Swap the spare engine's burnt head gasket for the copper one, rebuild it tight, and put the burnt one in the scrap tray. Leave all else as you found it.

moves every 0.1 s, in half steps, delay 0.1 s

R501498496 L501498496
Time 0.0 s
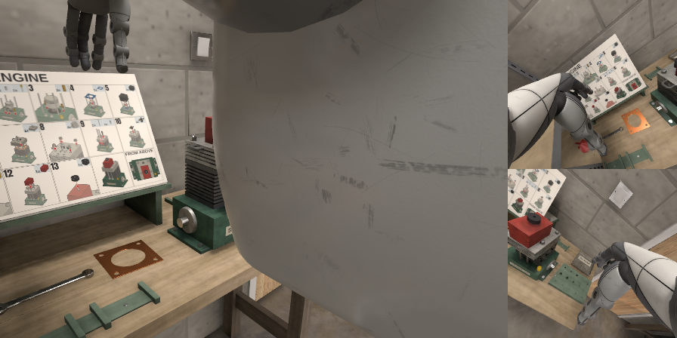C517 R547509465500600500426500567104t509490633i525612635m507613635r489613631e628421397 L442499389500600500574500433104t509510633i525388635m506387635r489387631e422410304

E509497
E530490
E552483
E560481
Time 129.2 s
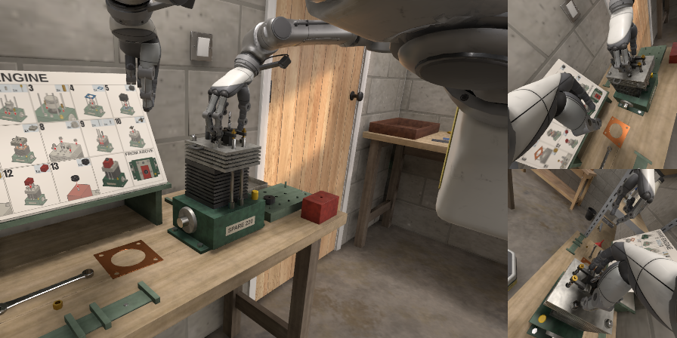C517 R489534443500600500430500428060t512513634i525589636m507589636r489544572e590469482 L455515400500600500520500402011t515469634i517431635m506453580r489457571e448460287

R504498499500498500500t501504500i500495500m500494500
Rt501504500i500495500m500495500
R501500499501502501500t501504500i500495500m500494500
R501500499501502501500t501504500i500494500m500500499
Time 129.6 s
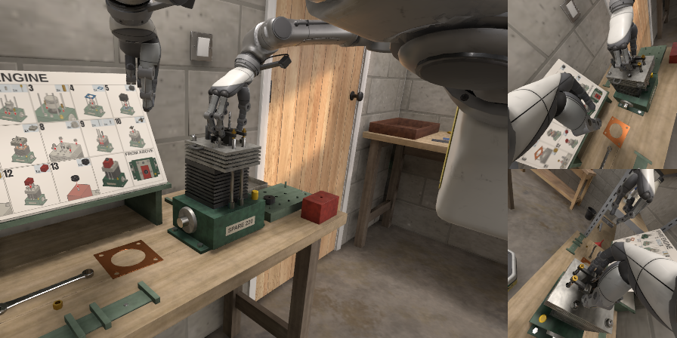C517 R489534443500600500430500428047t513519634i526582636m507582636r489544572e590469482 L455515400500600500520500402011t515469634i517431635m506453580r489457571e448460287

R503498500500498500500t500499500i500499500m500499500
Rt500508499i500496499m500495499r500500499 Li500500501
Rt501516497i499492498m499491498r500500497
Rt502522495i499489498m499489497
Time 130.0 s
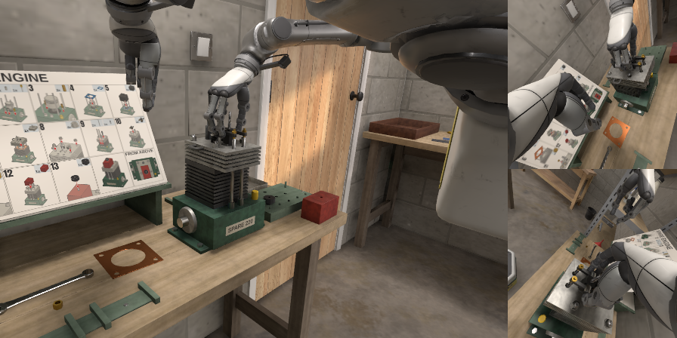C517 R489534443500600500430500428044t513520634i526581636m507580636r489544572e590469481 L455515400500600500520500402011t515469634i517430635m506453580r489457571e448460287

Rt501521495r500500497
R504494499t501522495i498488498m500489497r500500497
R504480499t501521495i498487497r500500497
R503464497t501521495r500500497
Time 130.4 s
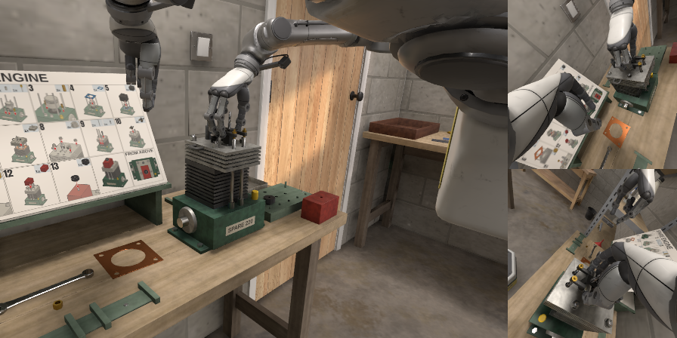C517 R489534444500600500430500428041t514522634i527580636m506578635r489544567e590469482 L455515401500600500520500402011t515469634i517430636m506453580r489457571e448460287

R504456499t501521495r500501497e496478496 L504496499
R504454499t501521495r500501497
R504454499t501521495r500501497
R501454499t501521495
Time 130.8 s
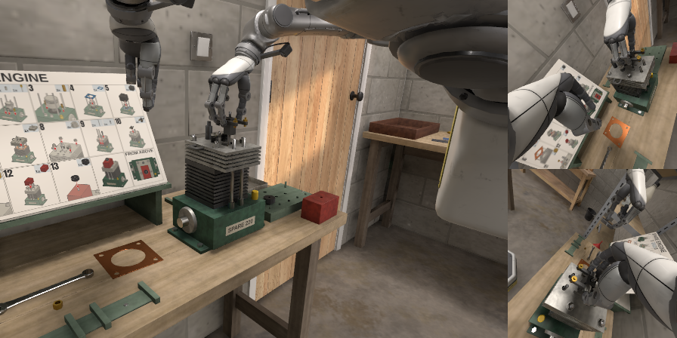C517 R490526444500600500430500428040t514522634i527580635m506578635r489545563e590465481 L455515400500600500520500402011t515469634i517430636m506453580r489457571e448460287

R503454500t501521495r500501498
R501454499t501521495
R503454500t501521495r500501499
R504456502t501521495
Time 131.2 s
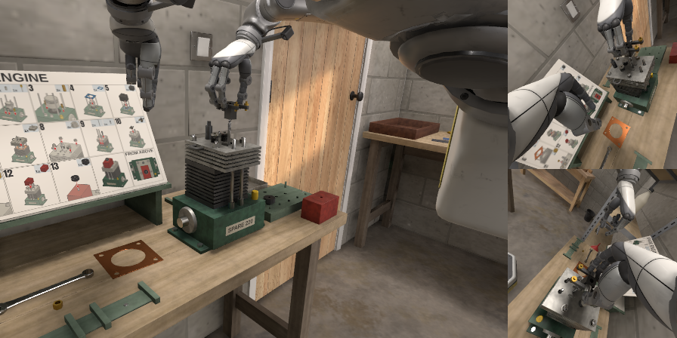C517 R489517444500600500430500428040t514522634i527580635m506578635r489546561e591461480 L455515401500600500520500402011t515469634i517430636m506453580r489457571e448460287

R515464513t501521495e510484499
R528474529t501521495e524490505
R548484554t501521495e542502512
R564492574t501521495e559508516
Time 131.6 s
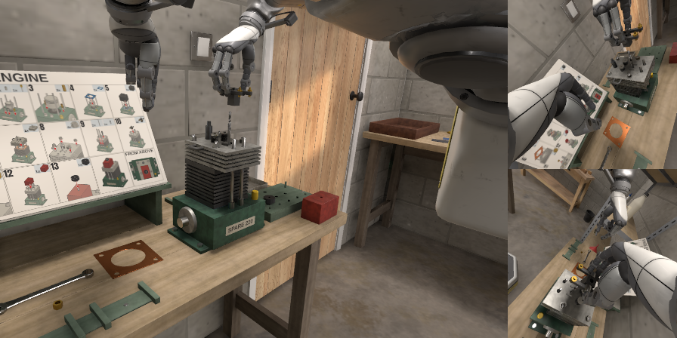C517 R492510446500600500430500428040t514522634i527580635m506578635r489546560e594458481 L455515400500600500520500402011t515469634i517430636m506453580r489457571e448460287

R573500583t500521495m501491497e565514516
R574506587t500521495e563516514
R570520585t500521495e558520511
R567534582t500521495e551526510
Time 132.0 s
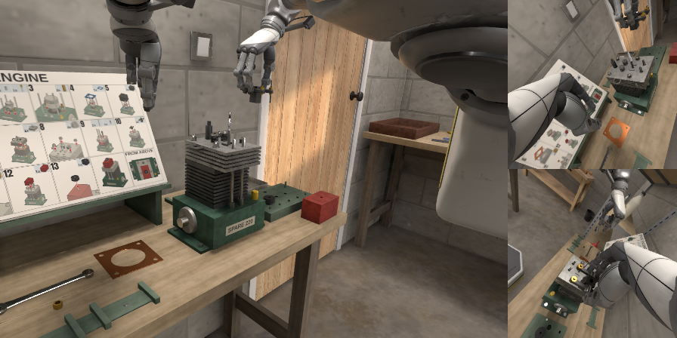C517 R506510463500600500430500428040t514522634i527580635m507578635r489546560e609460484 L455515401500600500520500402011t515469634i517430636m506453580r489457571e448460287

R560552578t500521495e544532508
R555562572t500521495e532534508
R550572568t500521495e524540508
R548576565t500521495e520540506
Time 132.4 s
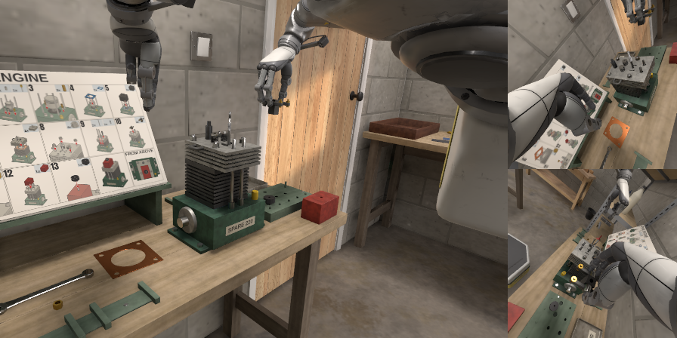C517 R518520480500600500430499428040t514522634i527580635m507578635r489546560e620466486 L455515401500600500520500402011t515469634i517430636m506453580r489457571e448460287

R546578564t500521495i497487497e515538505
R546576564t500521495e510538505
R546576564t500521495e508540503
R545576562t500521495e501544504
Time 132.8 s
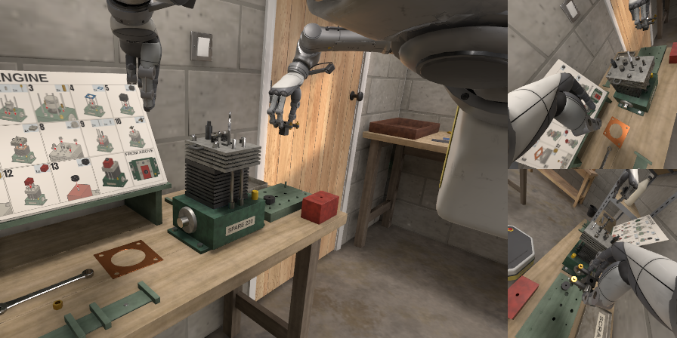C517 R528537494500600499431500428040t514522634i527580635m507577635r489546560e625474487 L455515401500600500520500402011t515469634i517430636m506453580r489457571e448460287

R542578559t500521495e499546501
R540574553t500521495e490540504
R530566540t500521495
R522560526t500521495
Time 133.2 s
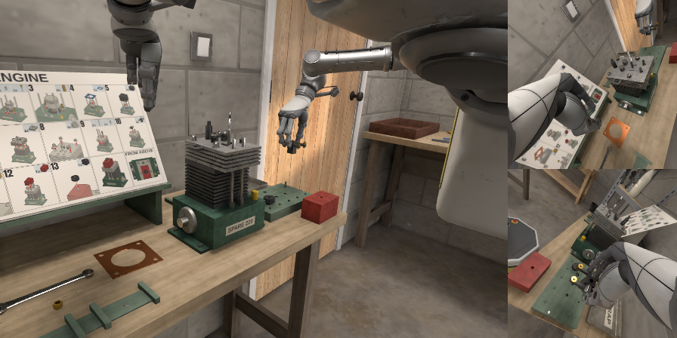C517 R537554507500600499431499428041t514522634i527580635m507577635r489546560e626482487 L455515401500600500520500402011t515469634i517430636m506453580r489457571e448460287

R514560515t500522495
R510560510t500521495
R506560506t500521495
R503560500t500522495e475532499
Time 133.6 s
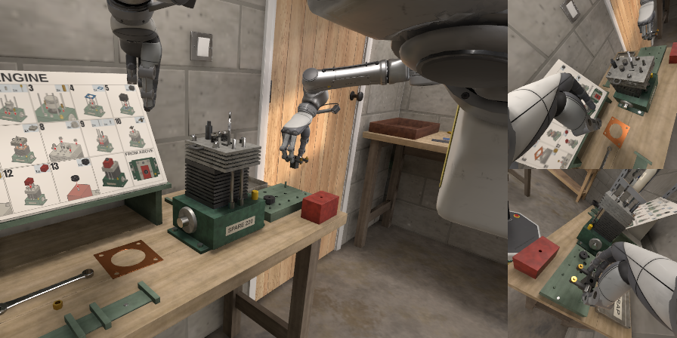C517 R540568512500600499431500428041t514522634i527579635m507577635r489546560e624490487 L455515401500600500520500402011t515469634i517430636m506453580r489457571e448460287

R501560499t500522495
R500556497t500521495
R502544496t500521495
R502528496t500522495
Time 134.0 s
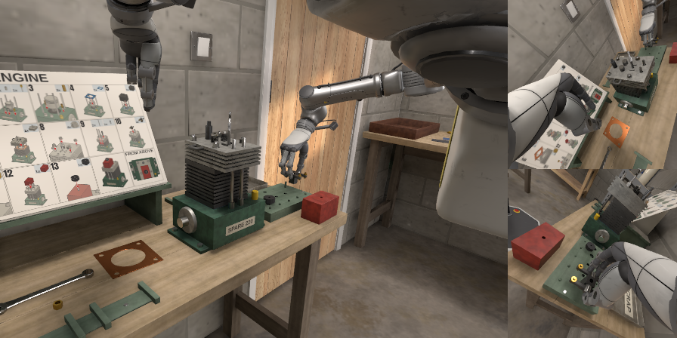C517 R541581513500600499430500428041t514522634i526579635m507577635r489546560e621497487 L455515401500600500520500402011t515469634i517430636m506453580r489457571e448460287

R503516497t500522495
R500510497t500522495
Rt500522495
Rt500522495
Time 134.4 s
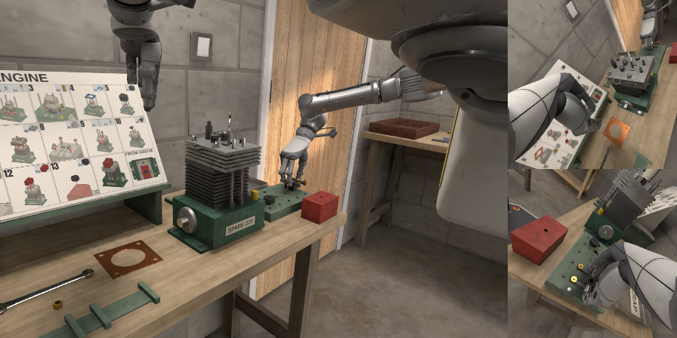C517 R541586512500600500431500428041t514522634i526579635m507577635r489546560e620500486 L455515401500600500520500402011t515469634i517430636m506453580r489457571e448460287

Rt500522495m501492498
R501498499t500522495
R501500499t500516497i498490499m501494499
Rt500505499i499497499m500498499
Rt500499500i500500499m499500500
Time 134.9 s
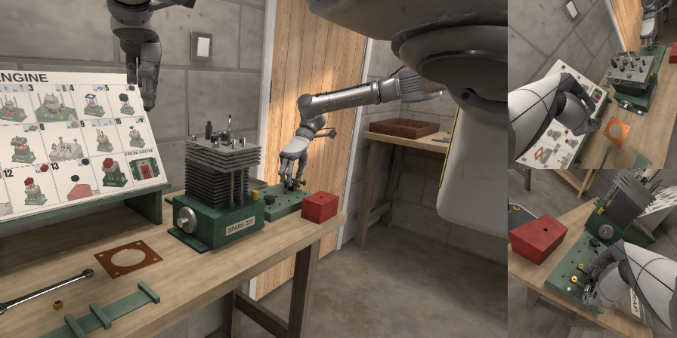C517 R540587512500600500431500428041t514522634i527580635m507578635r489546560e619501486 L455515401500600500520500402011t515469634i517430636m506453580r489457571e448460287

Ri500500499
Rt500499500i500501500m500501500
hold
Rt500497500i500503501m501503500
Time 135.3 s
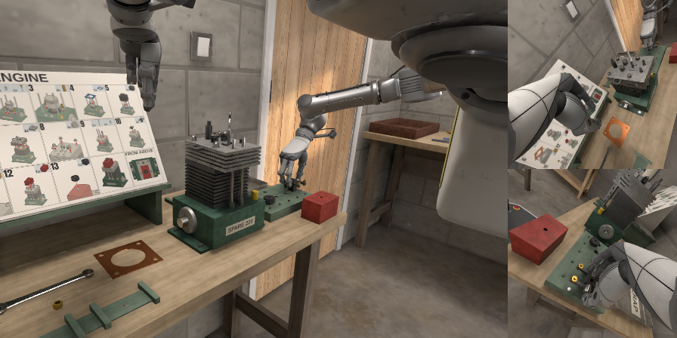C517 R540587512500600500430500428044t514520634i527582635m506579635r489546560e619501486 L455515401500600500520500402011t515469634i517430636m506453580r489457571e448460287

Rt499494500i499507501m501509500r500499503
Rt499492500i499509500m501513500r500498506
Ri499505500m500508500r500497507
Rr500499506
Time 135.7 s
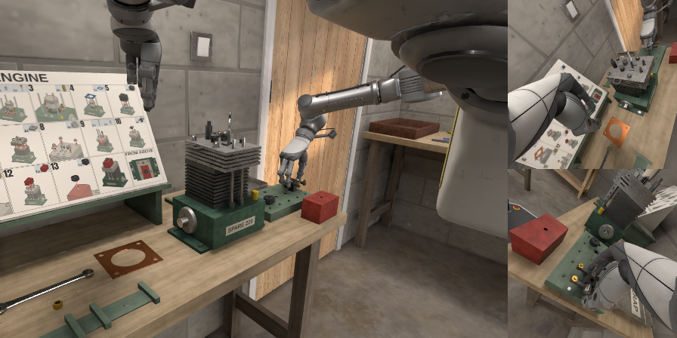C517 R541587513500600500430500428058t513514634i526589636m507588635r489545563e619501486 L455515401500600500520500402011t515469634i517430636m506453580r489457571e448460287

Rr500500505
Rr500500503
hold
R500498497500502500500
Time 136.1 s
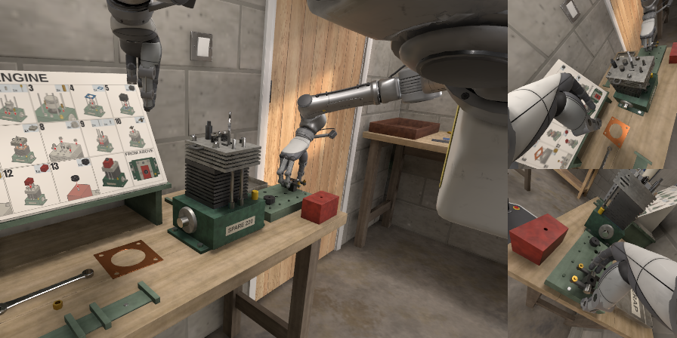C517 R541587513500600500430500428064t512511634i526590636m507591635r489544571e619501486 L455515401500600500520500402011t515469634i517430636m506453580r489457571e448460287

hold
R503494497500498500500
R501484499
R500472497
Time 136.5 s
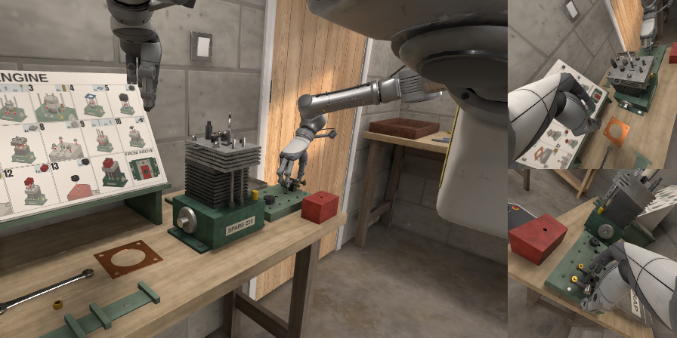C517 R541587512500600500430500428064t512511634i526590636m507591635r489543571e620501486 L455515401500600500520500402011t515469634i517430636m506453580r489457571e448460287

R500462497
R500452497
R501440499e506464503
R501432499
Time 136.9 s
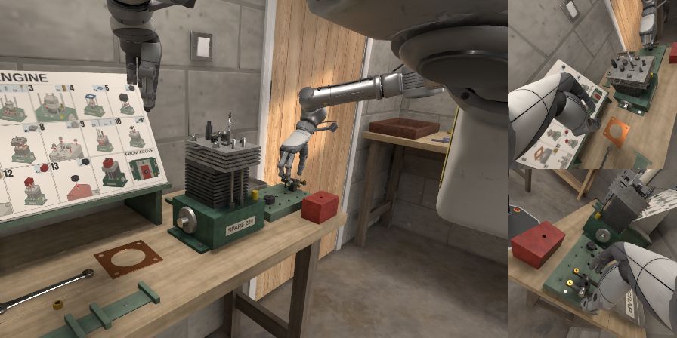C517 R540580512500600500431500428064t512511634i526590636m507591635r489543571e621497487 L455515401500600500520500402011t515469634i517430636m506453580r489457571e448460287

R500438497
R500456497
R501478499
hold
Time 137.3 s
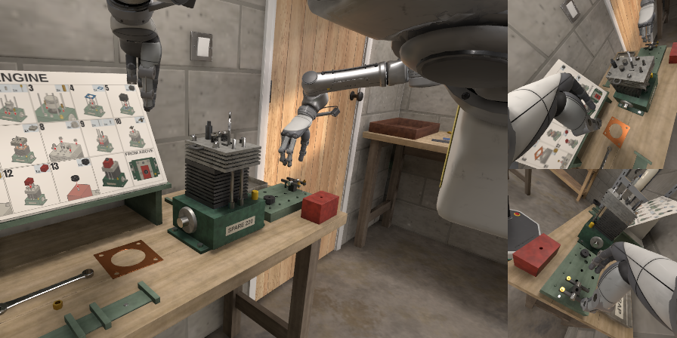C517 R540568512500600500431500428064t512511634i526590636m507591635r489543571e624490487 L455515401500600500520500402011t515469634i517430636m506453580r489457571e448460287

hold
hold
R500496497
hold
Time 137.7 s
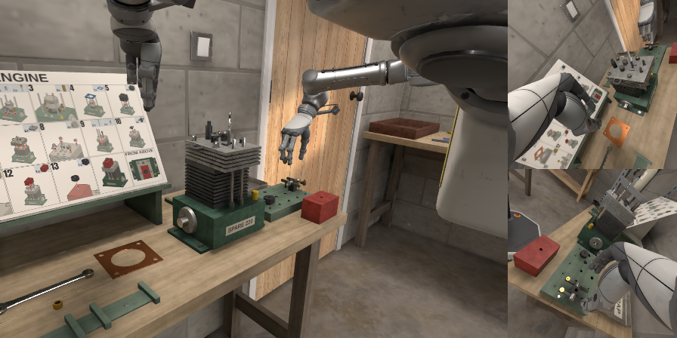C517 R540567512500600500431500428064t512511634i526590636m507591635r489543571e624490487 L455515401500600500520499402011t515469634i517430636m506453580r489457571e448460287

R499494496
R499496496
hold
hold
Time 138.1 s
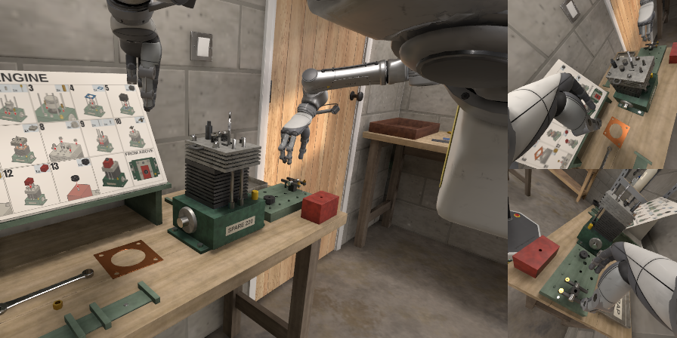C517 R540567512500600500431500428064t512511634i526590636m507591635r489543571e624489487 L455515401500600500520500402011t515469634i517430636m506453580r489457571e448460287

Ri500501500m500499500
Rt499496501i498505501m499490497
Rt498489501i495513501m498472484
Rt497484500i493515500m499463464
Rt497485498i493514497m501470454
Rm501486466
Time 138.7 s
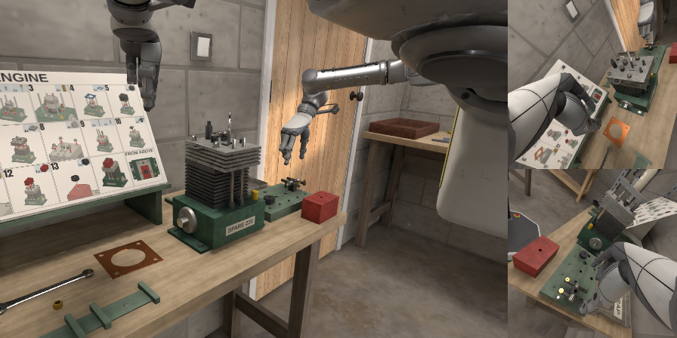C517 R540567512500600500431500428067t510499635i521604637m505560615r489543571e624489487 L455515401500600500520500402011t515469634i517430636m506453580r489457571e448460287

hold
Rt500498500m500500495
hold
R500492494500504500500t501506501i500501500
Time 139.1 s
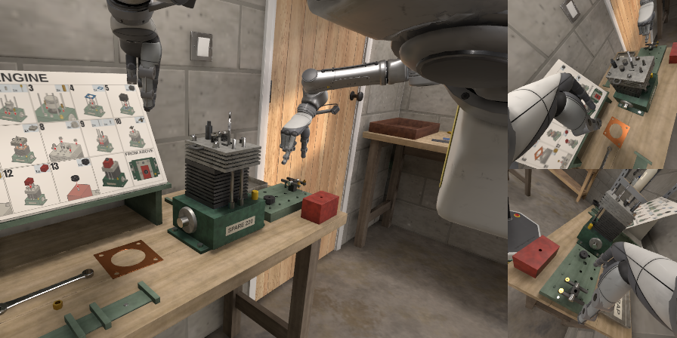C517 R540567512500600500431500428071t509490633i516607636m506547581r489543571e624489487 L455515401500600500520500402011t515469634i517430636m506453580r489457571e448460287

R496480484500510500500t502510501i500497500
R491466473500520500500t502511501i500494500
R485452464501530501500t502510500i500491499
R484442457501534501500t502510500i500491499e533450497
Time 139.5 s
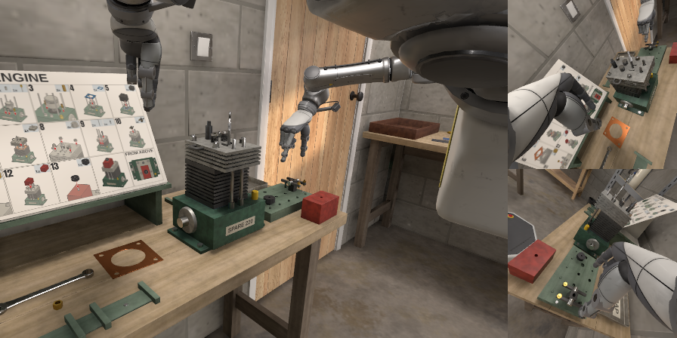C517 R539563510500600500425500433059t510500634i517603636m506547581r489543571e627486487 L455515401500600499520499402011t515469634i517430636m506453580r489457571e448460287

R484438454500536500500t502510500i500490500 Le500496503
R483438453499538501500t502510500i500490500
R481438454499538501500t502510500i500490500
R481440454500538500500t502510500i500490500
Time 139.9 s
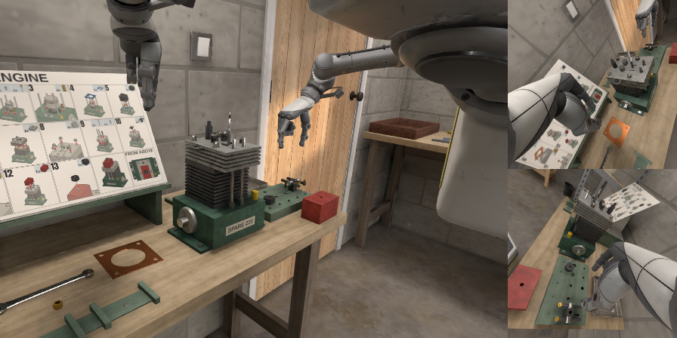C517 R535551501500600500410501456040t512512634i517590636m506547581r489543571e635475486 L455515401500600500520500402011t515469634i517430636m506453580r489457571e448459287

R481438454500538500500t501508500i499490500
R482442451499538501500t501507500i500489500
R482446451500538503500t501507500i500495500
R480452453499538501500t501507500i500495500
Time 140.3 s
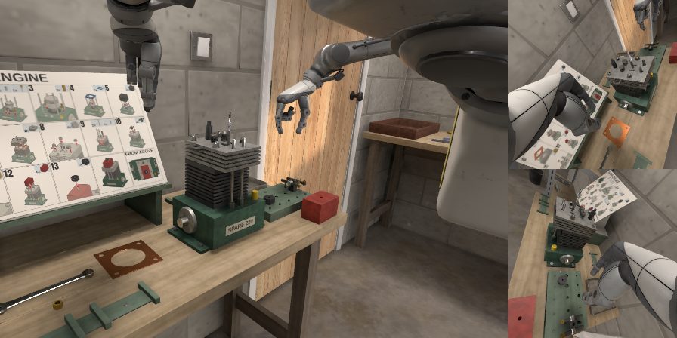C517 R531538491501600500402501482022t514523634i516577636m506547580r489543571e639465484 L455515401500600500520499402011t515469634i517430636m506453580r489457571e448459287

R480458453499538501500t501503500i500495500
R480464456500538500500t500499500i500498500
R481470460500538500500t500506498i500492498m500500499r500500499
R483474461499538501500t500502500i499499500m501500500r500500501
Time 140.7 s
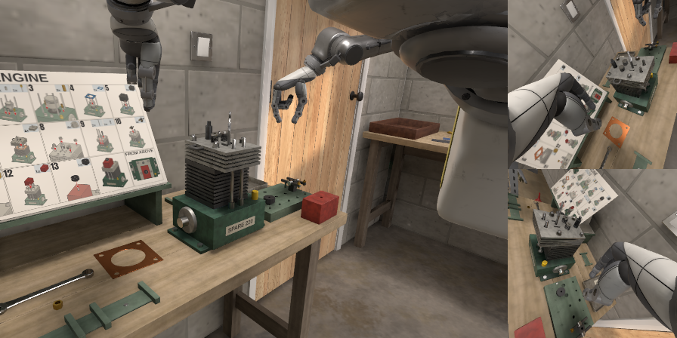C517 R527530482500600500400500510015t515528634i517572636m506547580r489543571e639462483 L455515401500600500520499402011t515469634i517430636m506453580r489457571e448459287

R483478461500538503500t500504499i500495499m500500499r500501500
R483480461500538500500t501511498i502488497m500500497r500501497
R481480460500538500500t500499500i500502500m500500501r500500501
R481482460500538500500t499496501m500500502r500499501
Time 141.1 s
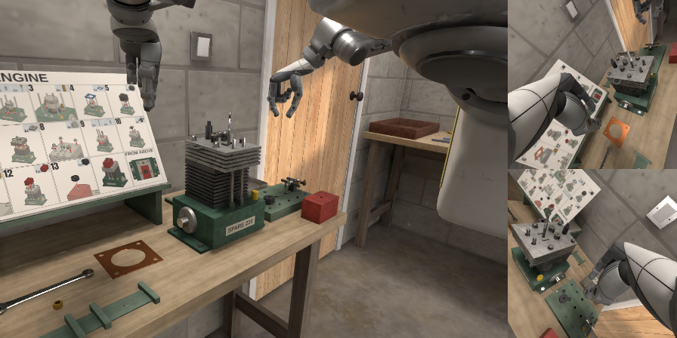C517 R523525474500600500407500537004t516535633i517564634m507547579r489544570e634463484 L455515401500600500520499402011t515469634i517430636m506453580r489457571e448459287

R481486460500538500500m500500502e439490503
R481486463501538499500
R483486461501538499500
R481486460500536500500
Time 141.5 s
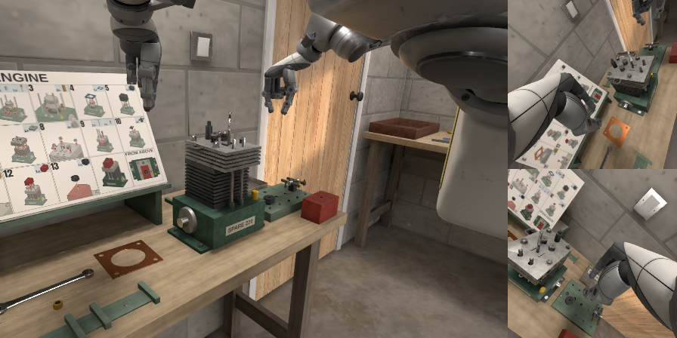C517 R518522466500600500421500562011t515531634i517570635m507547580r489543571e622461485 L455515401500600500520499402011t515469634i517430636m506453580r489457571e448459287

R481488460500536500500
R483488461499538499500
R484492466500538497500
R483494467501538499500
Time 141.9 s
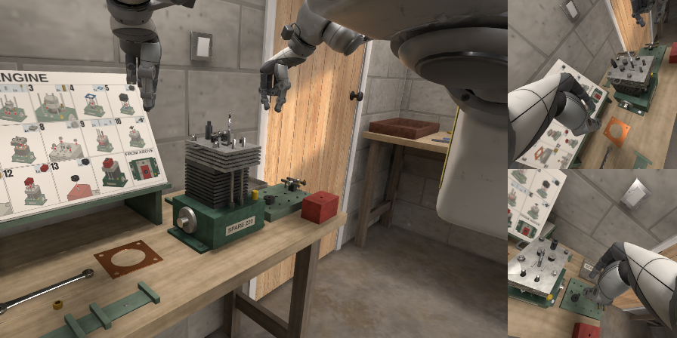C517 R514519458499600500441500581011t515531634i517570635m507547580r489543571e607459483 L455515401500600500520500402011t515469634i517430636m506453580r489457571e448459287

R481498466501538499500
R478504463503538500500e414492474
R472516455506538500500e401496465
R466524450508536500500e395482453
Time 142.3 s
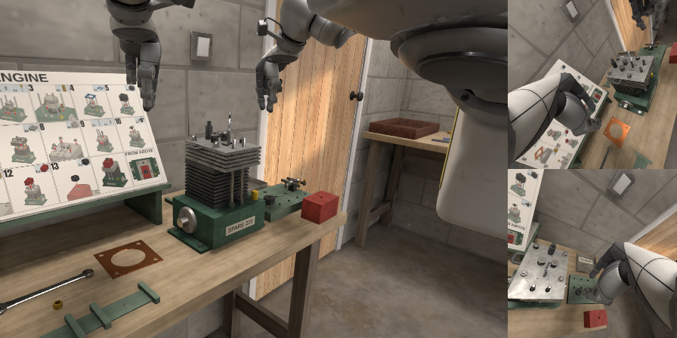C517 R510519451499600501466499594011t515531634i517570635m507547580r489543571e591457479 L455515401500600500520500402011t515469634i517430636m506453580r489457571e448459287

R466530452508534500500e400466441
R471528461507532502500e417464441
R482520473504524502500e438478452
R491512484503516500500e461486468
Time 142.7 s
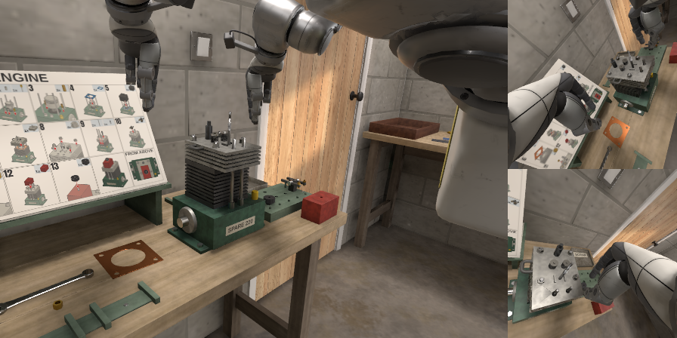C517 R502525442500600506491494599011t515531634i517570635m507547580r489543571e571451468 L455515400500600500520499402011t515469634i517430636m506453580r489457571e448459287

R497506494
hold
hold
hold
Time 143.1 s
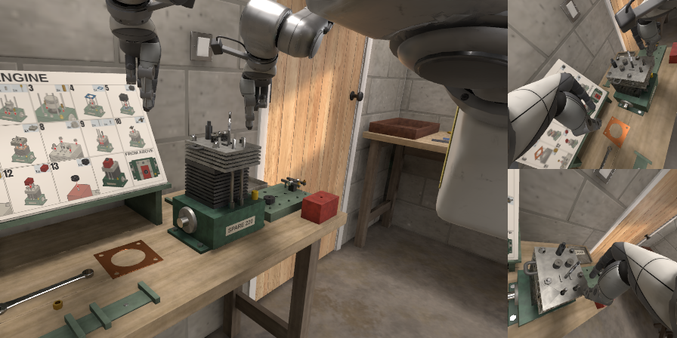C517 R501527440500600508498492600011t515531634i517570635m507547580r489543571e566449464 L455515401500600500520500402011t515469634i517430636m506453580r489457571e448459287

hold
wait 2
R506500503
hold
R504500502
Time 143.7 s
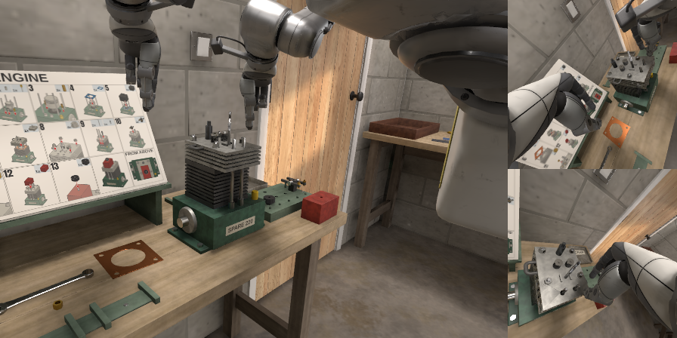C517 R501527440500600508498492600011t515531634i517570635m507547580r489543571e566449464 L455515400500600500520500402011t515469634i517430636m506453580r489457571e448459287

hold
hold
R503502500
R496516501
R490532501
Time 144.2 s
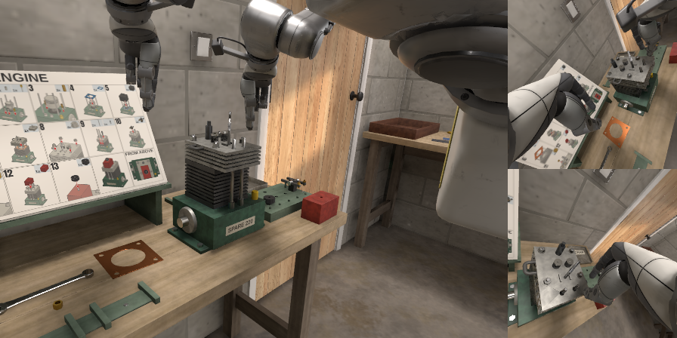C517 R501528440500600508498492600011t515531634i517570635m507547580r489543571e566449464 L455515400500600500520500402011t515469634i517430636m506453580r489457571e448459287

R492536500
R497530500
R500526500
R503522500
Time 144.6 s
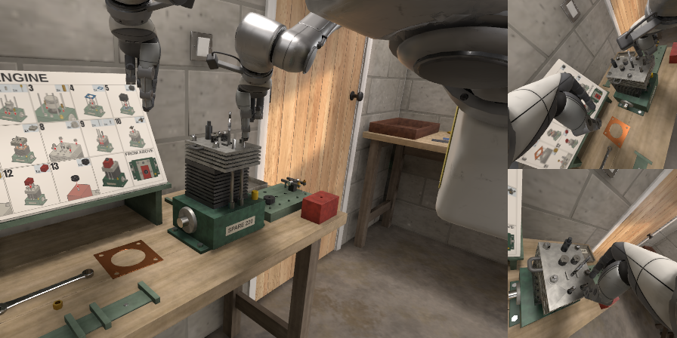C517 R499535441500600508498492600011t515531634i517570635m507547580r489543571e563454464 L455515401500600500520500402011t515469634i517430636m506453580r489457571e448459287

R503514500
hold
hold
hold
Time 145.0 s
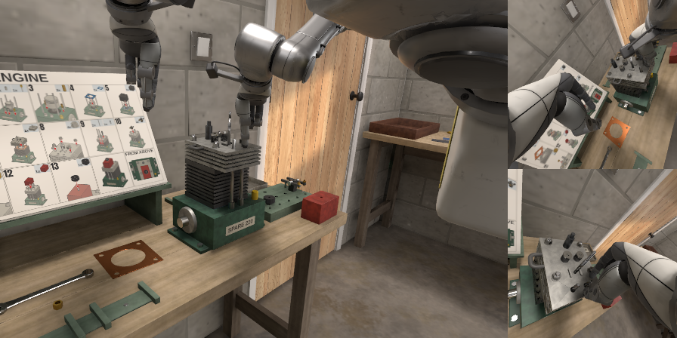C517 R499538441500600508498492600011t515531634i517570635m507547580r489543571e562457464 L455515400500600500520500402011t515469634i517430636m506453580r489457571e448459287

R504498499501502501500t501503500i500498500
R504498499501504501500t501504500i500497500
R503498500500502500500i500497500
R503498500500498500500t500503500i500496500
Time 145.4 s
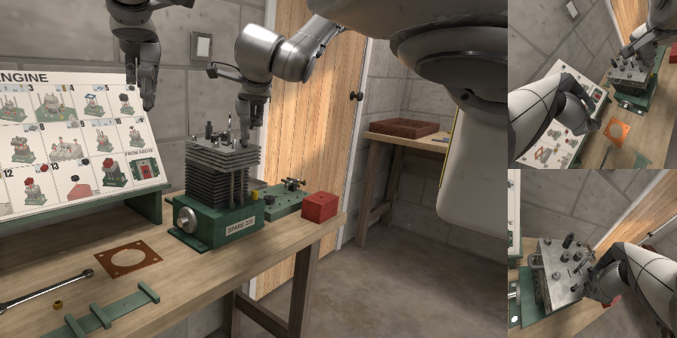C517 R499538440500600508500492600007t516534634i517568635m507547580r489543571e562457464 L455515400500600500520500402011t515469634i517430636m506453580r489457571e448459287

Rt500503500i500496500
R503498500499502501500i500496500
R503498500499502501500t500503500i500496500
R503498500500498500500i500496500
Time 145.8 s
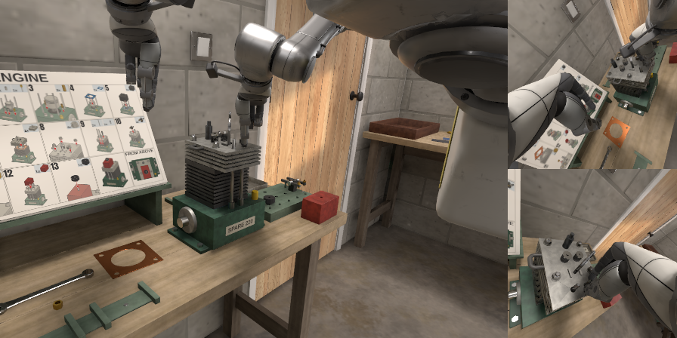C517 R499538440499600508500492600001t516538634i517563635m507547580r489543571e562457464 L455515400500600500520500402011t515469634i517430636m506453580r489457571e448459287

Rt500503500i500496500
Rt500503500i500496500
Rt500499500i500499500
Rt500504499i501495498m500500499r500500499
Rt501509497i502491496m500500496r500500497
